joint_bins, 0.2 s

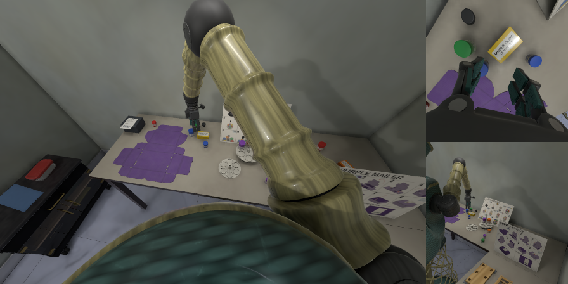R joints 120 -15 3 80 8 -39 89, 849 -32 118, -1 0 -100, -99 -16 1, 62. Torso joints 715. Base. Camera 127 -15 780, 64 -13 -76, -19 -98 0

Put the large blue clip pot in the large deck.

117 127 135 106 113 117 147 141 128 128 128 128
